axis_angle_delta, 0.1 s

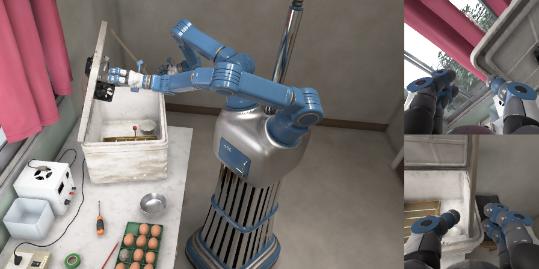R 55 -725 374, 65 -63 -42, -69 -72 3, 35, tips 0 -29 116, 15 28 117, -15 28 118. L 483 -430 648, 71 -70 4, -45 -50 -74, 45, tips 0 34 116, 15 -33 118, -15 -33 118. Camera 1001 630 1357, -53 -54 -65, -75 65 7

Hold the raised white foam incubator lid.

right position: -0.2 -0.1 0.0; rotation: 0.54 -0.50 0.67 2.1; gripper: 3.5; thumb: 0.0 0.0 0.0; index: 0.0 0.1 0.0; middle: 0.0 0.0 0.0
left position: -0.6 -1.0 0.4; rotation: -0.73 -0.54 -0.41 2.0; gripper: 4.4; thumb: 0.0 0.0 0.0; index: 0.0 0.0 0.0; middle: 0.0 0.0 0.0
